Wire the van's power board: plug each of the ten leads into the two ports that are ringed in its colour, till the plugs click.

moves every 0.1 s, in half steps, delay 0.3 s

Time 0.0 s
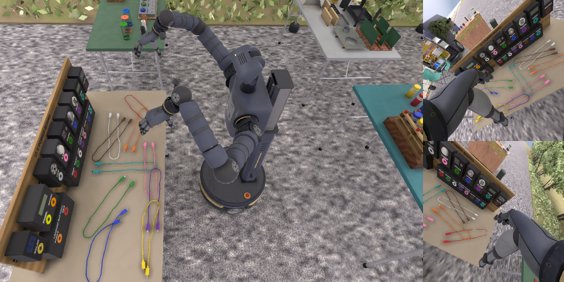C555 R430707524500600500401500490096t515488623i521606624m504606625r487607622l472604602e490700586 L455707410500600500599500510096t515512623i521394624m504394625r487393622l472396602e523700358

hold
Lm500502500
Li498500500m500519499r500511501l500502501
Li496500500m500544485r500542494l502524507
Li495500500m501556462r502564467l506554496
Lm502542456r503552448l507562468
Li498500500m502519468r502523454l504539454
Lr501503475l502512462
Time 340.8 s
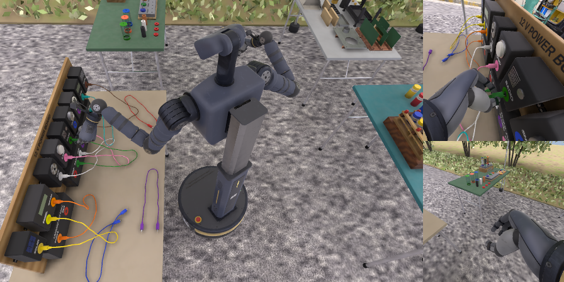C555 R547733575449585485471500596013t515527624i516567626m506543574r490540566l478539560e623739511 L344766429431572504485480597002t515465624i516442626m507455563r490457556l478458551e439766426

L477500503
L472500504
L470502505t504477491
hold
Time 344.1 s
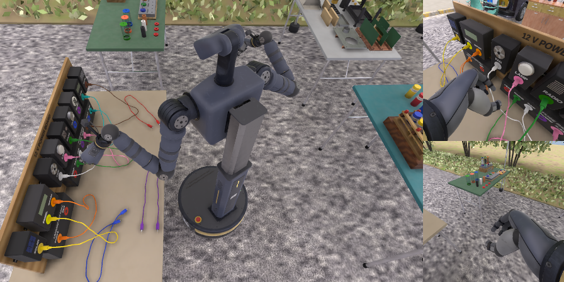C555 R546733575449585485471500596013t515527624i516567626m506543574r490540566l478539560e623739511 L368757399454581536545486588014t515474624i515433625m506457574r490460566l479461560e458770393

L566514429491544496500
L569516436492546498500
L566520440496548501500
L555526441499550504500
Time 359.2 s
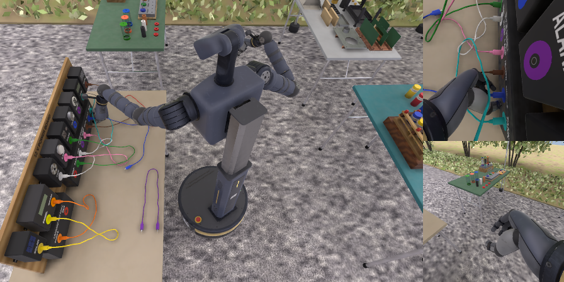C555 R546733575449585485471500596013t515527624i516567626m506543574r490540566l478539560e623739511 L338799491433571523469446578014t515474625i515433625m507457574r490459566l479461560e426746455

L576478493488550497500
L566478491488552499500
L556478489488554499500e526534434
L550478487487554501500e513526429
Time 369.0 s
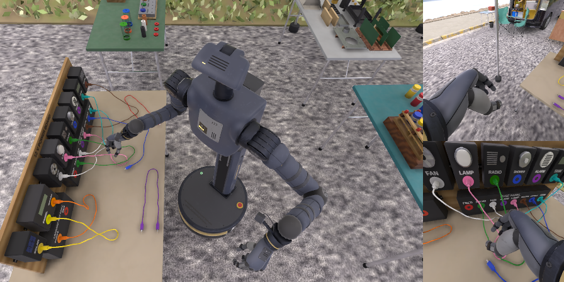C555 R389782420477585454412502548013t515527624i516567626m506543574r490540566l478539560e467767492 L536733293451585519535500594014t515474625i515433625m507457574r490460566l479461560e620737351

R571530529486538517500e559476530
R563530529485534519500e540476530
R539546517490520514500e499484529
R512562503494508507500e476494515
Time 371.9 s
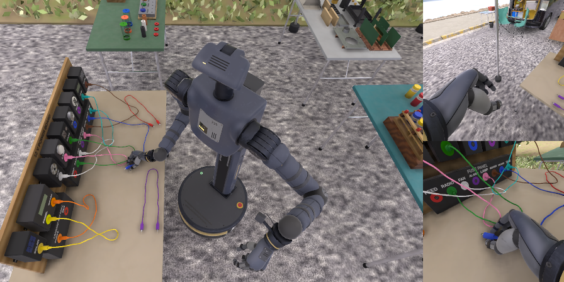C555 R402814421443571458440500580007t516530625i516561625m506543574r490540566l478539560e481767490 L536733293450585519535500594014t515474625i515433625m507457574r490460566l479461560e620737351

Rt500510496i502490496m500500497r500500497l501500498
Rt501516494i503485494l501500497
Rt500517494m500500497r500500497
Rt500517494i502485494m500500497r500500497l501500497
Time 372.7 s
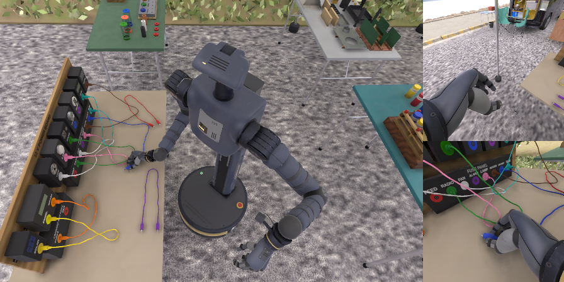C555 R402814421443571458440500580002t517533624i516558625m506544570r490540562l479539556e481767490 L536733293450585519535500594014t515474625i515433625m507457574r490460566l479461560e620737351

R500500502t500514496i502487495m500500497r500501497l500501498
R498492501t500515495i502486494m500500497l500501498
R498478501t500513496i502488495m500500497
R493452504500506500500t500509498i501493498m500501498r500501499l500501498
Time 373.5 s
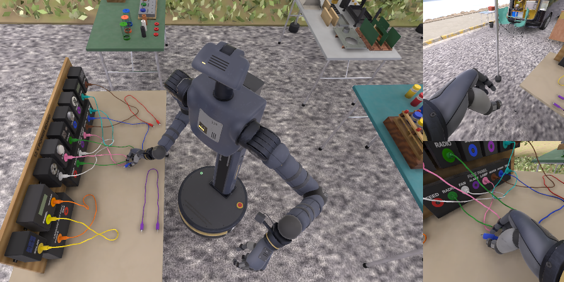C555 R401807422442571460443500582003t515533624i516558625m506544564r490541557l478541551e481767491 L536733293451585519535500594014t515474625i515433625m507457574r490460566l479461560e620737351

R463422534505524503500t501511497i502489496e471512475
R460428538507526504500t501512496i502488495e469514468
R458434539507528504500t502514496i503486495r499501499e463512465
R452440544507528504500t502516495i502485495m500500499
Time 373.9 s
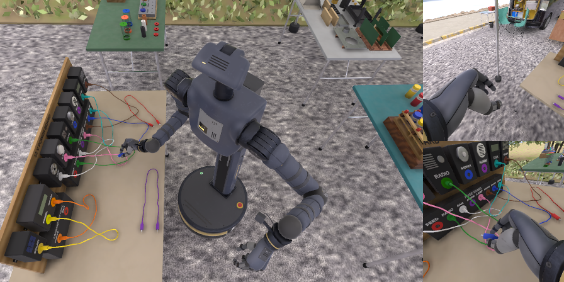C555 R395789428437571470455498589003t515533624i516558626m506545563r490542556l478541551e477768489 L536733293451585519535500594014t515474625i515433625m507457574r490460566l479461560e620737351

R448444547506526501500t501511497i501490497
R441450550502526500500t501507498i500493498e458508459
R437456551498526500500m500500501r500500501e460508451
R430466551495526497500e462506444
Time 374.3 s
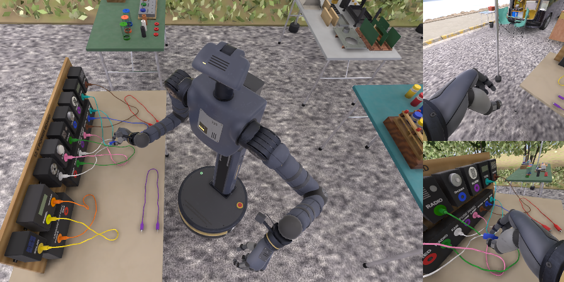C555 R385775437431571486474493596003t515533624i516558625m506545563r490543556l478541551e470771482 L536733293450585519535500594014t515474625i515433625m507457574r490460566l479461560e620737351

R424474550493524496500l501500501e450500451
R418486542492520498500t501509497i501492497e447496446
R414494535492518498500t502510497i502490497e445494444
R418502524494512499500t502512496i502489496r500500499l500500499
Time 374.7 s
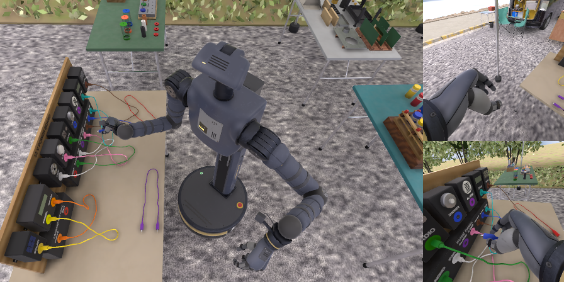C555 R371767448431572498492496600004t515533624i516558626m506545563r490543557l478542551e461772472 L536733293450585519535500594014t515474625i515433625m507457574r490460566l479461560e620737351

R425504511t502513496i502487495m500500499
R442504503t502515496i502486495
R459500500t502516495i503485494
R477500501t501514496i502487496
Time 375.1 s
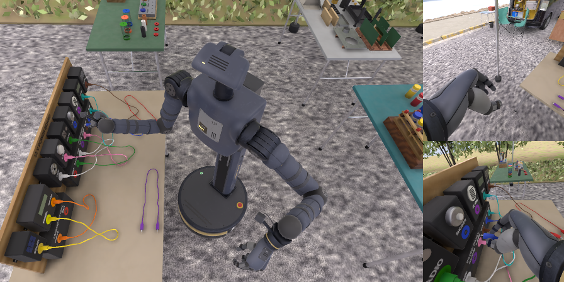C555 R354766455432573502503500600003t516533624i516558626m506545564r490543557l478541551e450771461 L535733293451585519535500594014t515474625i515433625m507457574r490460566l479461560e620737351

R490500500t501509497i501492497
Rt501507498i500493498
Rm500500501l500500501
Rr500500501
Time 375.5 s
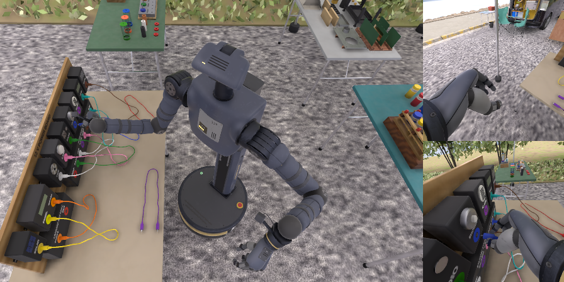C555 R346766455432573502503500600003t516533624i516558626m506545563r490543556l478541551e443768459 L536733293451585519535500594014t515474625i515433625m507457574r490460566l479461560e620737351

R500500500500502500500
hold
hold
hold
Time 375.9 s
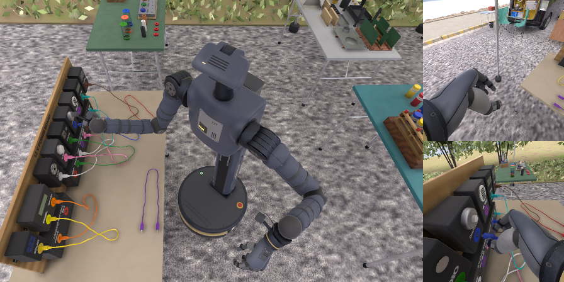C555 R345766455431573502503500600003t516533624i516559626m506545563r490543557l478541552e443768459 L536733293451585519535500594014t515474625i515433625m507457574r490460566l479461560e620737351

R502500500500498500500
R506498501500496498500
R512498503500496498500
R526496504500494502500
R544496504499490504500
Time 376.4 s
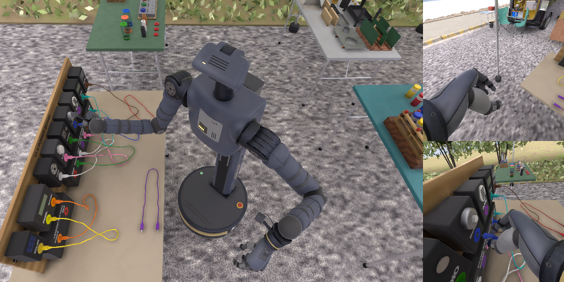C555 R345766455431573502503500600003t516533624i516559626m506545563r490543557l478541552e443768459 L536733293451585519535500594014t515474625i515433625m507457574r490460566l479461560e620737351

R569492504500486510500e570518543
R588486502500484516500e591516557
R588482500499484520500t500508498i501491497m500500501l501500500e585506574
R575478495497486520500t501510497i502490496e570496576
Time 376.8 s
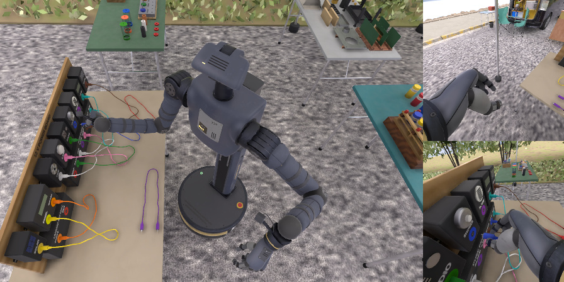C555 R349766455431573499499500600003t516533624i516559626m506545563r490543557l478541552e448770462 L535733293451585519535500594014t515474625i515433625m507457574r490460566l479461560e620737351

R558476491497488520500t501511497i502488496m500501500r500500499e548490565
R544476488498490516500t501510497i502490497m500501499l500500499e535492543
R526476486t501508498i501492498e513498515
R508474483i501493498
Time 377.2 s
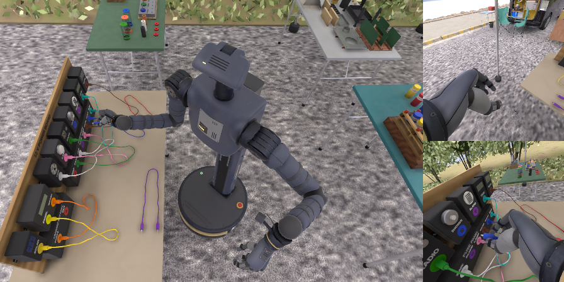C555 R368761455423562490487500599003t516533624i516558625m507544564r490543557l478541552e465772476 L536733293450585519535500594014t515474625i515433625m507457574r490460566l479461560e620737351

R483480486501504494500m500499501l501500501
R462488489501508488500r500500501
R443500497502512482500t500507498e438506432
R434512503501512480500e437502427
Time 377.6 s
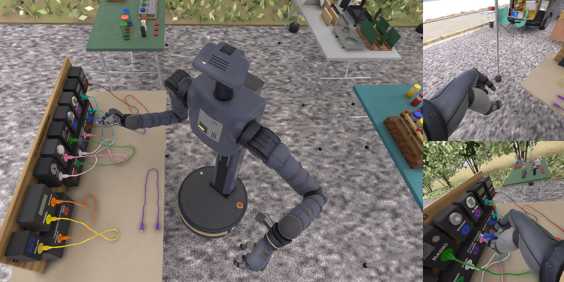C555 R375756452419557485482500598004t516533624i516558626m507545563r490543556l478541551e468771481 L536733293450585519535500594014t515474625i515433625m507457574r490460566l479461560e620737351

R431522506501512480500e437494446
R430528510502510482500t501509498i502491497
R435532515501508486500t501511497i502489496m500500499r500500499l500500499
R444532518500506490500t501512496i502488495
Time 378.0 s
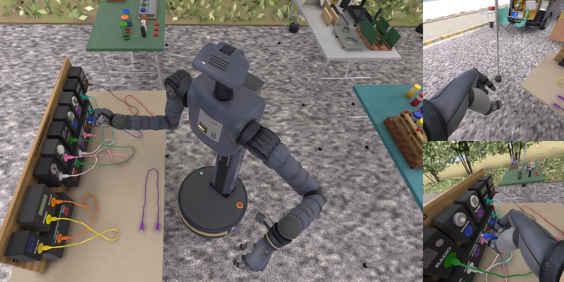C555 R364756451425566492490501599003t516533624i516558626m507544564r490543557l479541552e456772468 L535733293451585519535500594014t515474625i515433625m507457574r490460566l479461560e620737351

R457526515501504494500t501514496i501487495m500501499
R469520509501502496500t502516495i502486495
R480512506t502514496i502487496r500501499
R491506504t501509497i501491497
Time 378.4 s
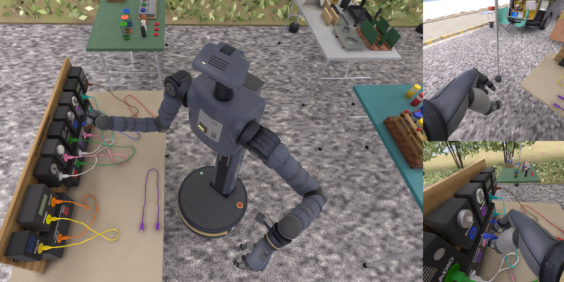C555 R352762454432573497495500600003t516533625i517558626m507544564r490543557l478541552e445769463 L536733293451585519535500594014t515474625i515433625m507457574r490460566l479461560e620737351

Rt501506498i501492497
Rm500500501r500500501
Ri501493498l500500501
Rt501508498m500499501
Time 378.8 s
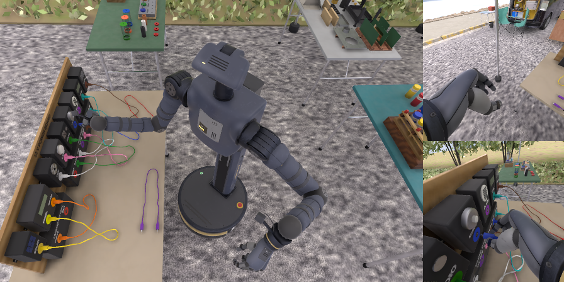C555 R346766455434575498497500600003t516534624i516558626m507545563r490543556l478541551e443768462 L536733293451585519535500594014t515474625i515433625m507457574r490460566l479461560e620737351

hold
hold
R494498501500498498500t500508498i501492497
R490498500499496496500
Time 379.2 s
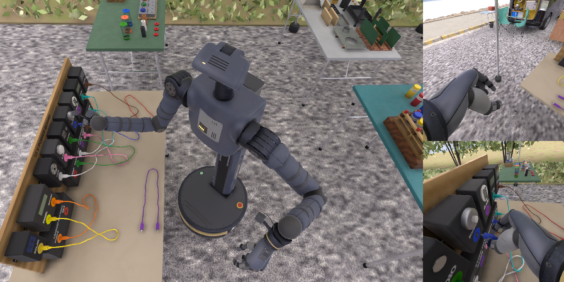C555 R346766456434575498497500600004t516533624i516558626m507545564r490543557l478541552e443768462 L536733293451585519535500594014t515474625i515433625m507457574r490460566l479461560e620737351

R486498499499498496500
R486500499
R488500497500502500500
R490500498500504500500
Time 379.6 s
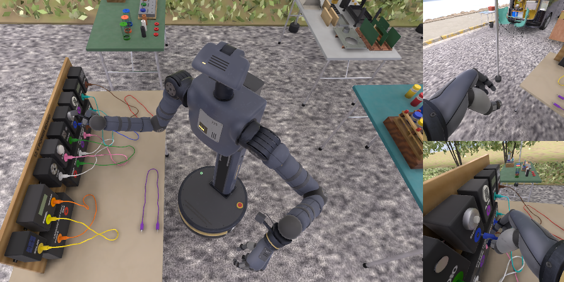C555 R345766455435576497495500600003t516533624i516558625m507544564r490543557l478541552e442768462 L536733293451585519535500594014t515474625i515433625m507457574r490460566l479461560e620737351

hold
Rt502511497i502490497m500501499r499500499l500500499
Rt503512496i502488496
Rt503514496i502487496
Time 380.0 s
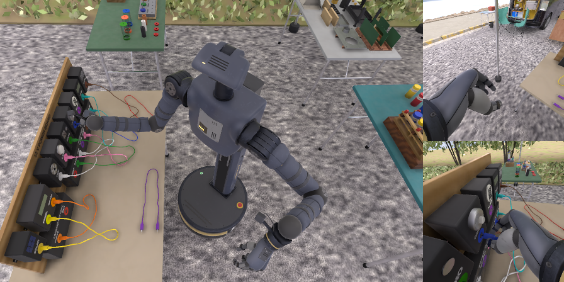C555 R342766455436576498497500600003t515533624i516558625m507544564r490543557l478541552e439767460 L536733293450585519535500594014t515474625i515433625m507457574r490460566l479461560e620737351

R496500499t503515495i502485494 L500500500
R495502497t504521492i504479491
Rt504523491i504477490
R493502496500504500500
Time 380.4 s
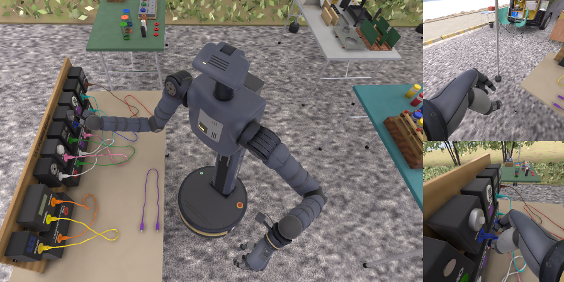C555 R342766455436576498497500600003t515534624i516558625m507545563r489543556l478542551e439767460 L536733293450585519535500594014t515474625i515433625m507457574r490460566l479461560e620737351

R489502495500506500500
R485502492500506500500i502476489e485492494
R483502492
R481502491
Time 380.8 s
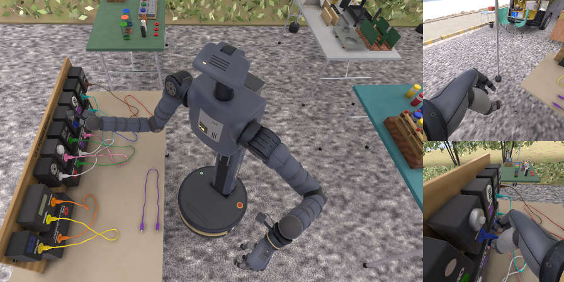C555 R342766455436576499499500600001t515535624i518558625m507545563r489543556l478542551e438766460 L536733293450585519535500594014t515474625i515433625m507457574r490460566l479461560e620737351

R478502491t507522492i504477490
R476504490
R474504490t504522491
R474506490
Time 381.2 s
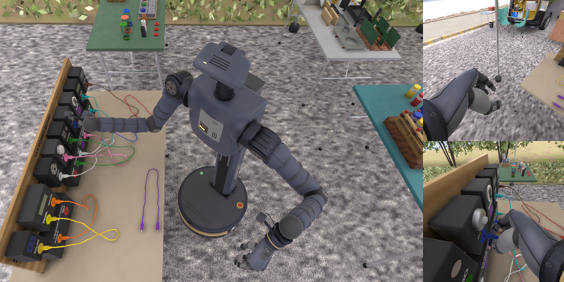C555 R341766454436577501502500600001t513535624i516558625m507545563r489543556l478542551e436765458 L536733293450585519535500594014t515474625i515433625m507457574r490460566l479461560e620737351

R478506491
hold
hold
R483504492
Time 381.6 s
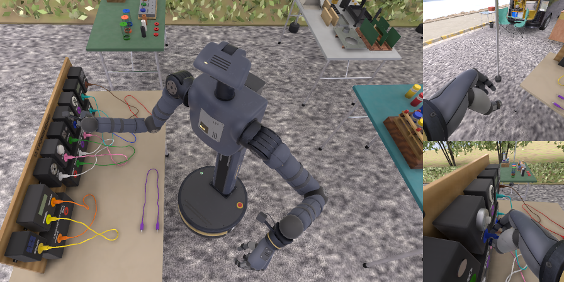C555 R339765454436577502503500600000t512537623i515560626m507545563r489543556l478542551e435764457 L536733293450585519535500594014t515474625i515433625m507457574r490460566l479461560e620737351

R487504495
R492502498500498500500t504515495i504480493
R496502501500500500500t501505498i501493498
R498500501t499500500i500501500
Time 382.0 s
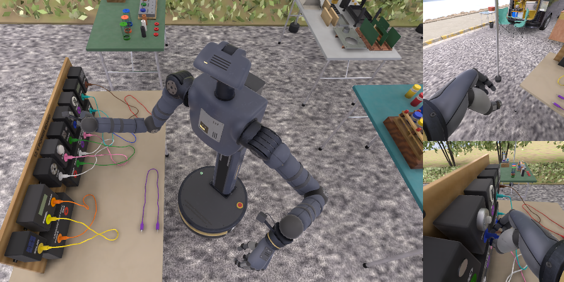C555 R339765454436577502503500600000t512538623i515561626m507545563r489543556l478542551e435764457 L537733293450585518535500594014t515474625i515433625m507457574r490460566l479461560e620737351

R499500504t499499500i499503500 L496500499
Rt500498500i500503500
Rt500497500i499504500
Rt502493500i500505499m500498503r500498503l501499504
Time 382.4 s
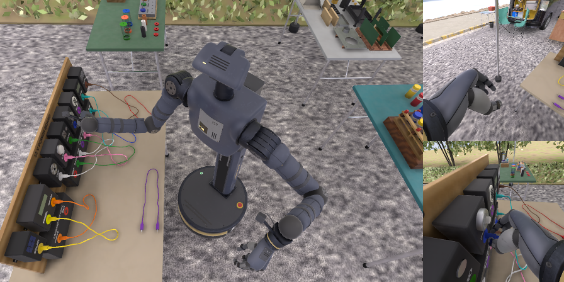C555 R340765454436577502503500600002t512536623i515561626m507545563r489543556l478542551e435765457 L536733293450585519535500594014t515474625i515433625m507457574r490460566l479461560e620737351

Rt503491501i500503500m500499503r500499503l500499503
Rt503494501i500501500m500499507r501498507l501498506
R506494499m500500504r500500504l500500503
R519486498r500500504l500500503
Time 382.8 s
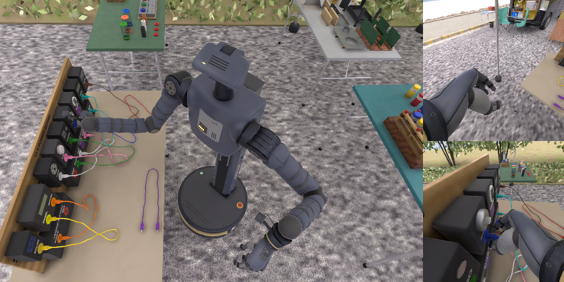C555 R339765454436577502502500600007t512533623i515565626m507545563r489543556l478541551e435765458 L536733293451585519535500594014t515474625i515433625m507457574r490460566l479461560e620737351

R541472493500494500500m499500502r500500502l501500502
R562460488500486500500r500500502l501500502
R574460481500476502500m500500502
R578466473500470502500m500500502r500500501l500500501
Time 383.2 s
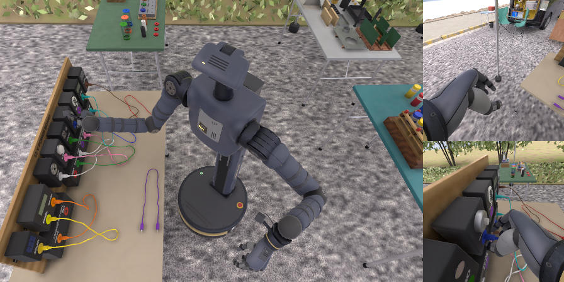C555 R341764454436577502502500600014t515526624i515567626m507544569r490541563l478540557e436765458 L535733293451585519535500594014t515474625i515433625m507457574r490460566l479461560e620737351

R574476466500466500500m500500502r500499501
R565484458500464500500m500500502l500499501
R553496449500464500500m500500502r500499501 L500500500
R542506442500464500500m500500502
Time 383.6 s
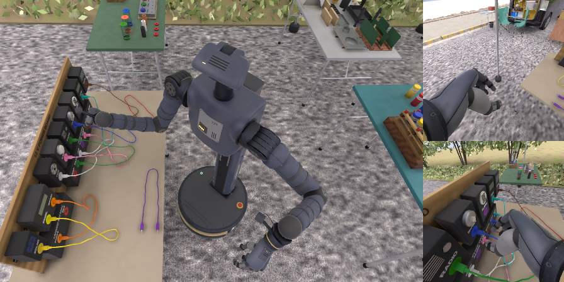C555 R356756450436576491487500599014t515526624i515567626m506543571r490541565l478540559e445769462 L536733293451585519535500594014t515474625i515433625m507457574r490460566l479461560e620737351

R534516436500464500500
R529524431500464500500e531504518
R527528428500464500500e523502524
R530530427500464500500e515498530
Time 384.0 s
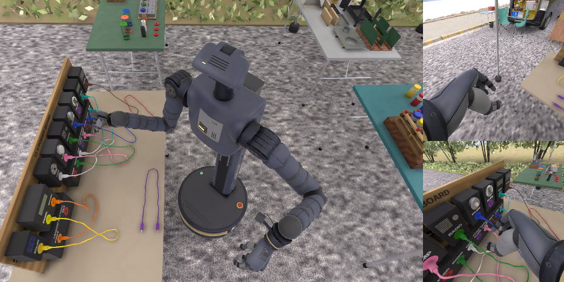C555 R368755439440576475461500592014t515526624i515567626m506543573r490540566l478539560e455772465 L536733293451585519535500594014t515474625i515433625m507457574r490460566l479461560e620737351

R536532428500466498500e516498526
R541532430500466498500e522500520
R548534429500466498500e527502517
R553534432500466498500e527500517 L500500500
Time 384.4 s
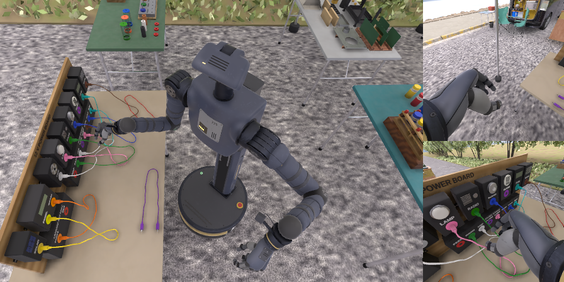C555 R375760424449576461439499579014t515526624i515567626m506543574r490540566l478539560e460772470 L536733293451585519535500594014t515474625i515433625m507457574r490460566l479461560e620737351

R557532433500468500500e524500518
R560530436500468500500e518498521
R564530439500468500500e508494527
R568528440500468500500e509494525
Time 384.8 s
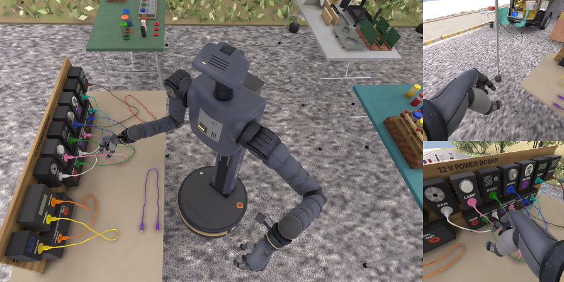C555 R385767408461577450421500562014t515526624i515567626m506543574r490540566l478539560e465772474 L536733293451585519535500594014t515474625i515433625m507457574r490460566l479461560e620737351

R573528443498468500500e514496520
R575524446498468500500e517498516
R576520450498468500500e514496518
R578518451498466500500e510496517
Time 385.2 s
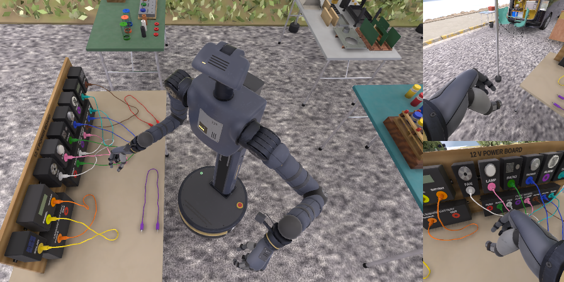C555 R400774395473577443409499542014t515526624i515567626m506543574r490540566l478539560e468771478 L536733293451585519535500594014t515474625i515433625m507457574r490460566l479461560e620737351

R579518455496466499500e510496517
R578514457494468501500e508496516
R580510457492468500500e505494514
R580512455492470500500e507496506
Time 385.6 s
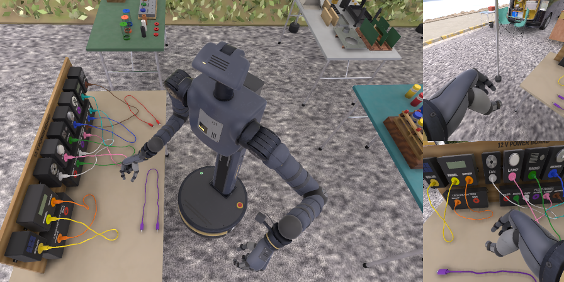C555 R417778383487577437402500519014t515526624i515567626m506543574r490540566l478539560e471771481 L536733293451585519535500594014t515474625i515433625m507457574r490460566l479461560e620737351

R576526446494480499500e511504486
R571542435494490499500e504510468
R556558429494498499500e478512456
R539570429e454510450
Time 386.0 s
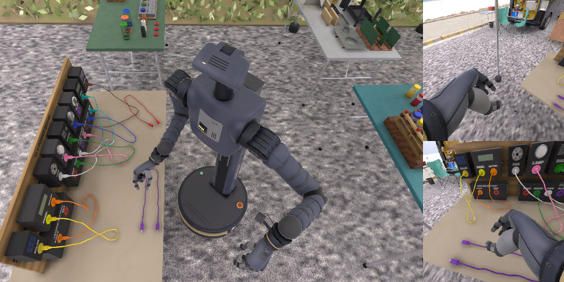C555 R432781375501574433400500499014t515526624i515567626m506543574r490540566l478539560e473770484 L536733293451585519535500594014t515474625i515433625m507457574r490460566l479461560e620737351

R523570438498500500500e456508451
R514564450e467506455
R508552465e471502466
R504536476e481500477
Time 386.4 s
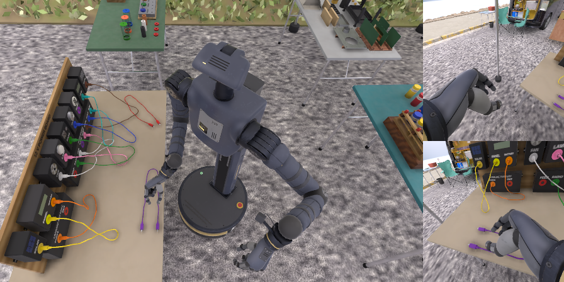C555 R447793359505571430400500493014t515526624i515567626m506543574r490540566l478539560e469772475 L536733293450585519535500594014t515474625i515433625m507457574r490460566l479461560e620737351

R501522488
R501510494
hold
R500500500
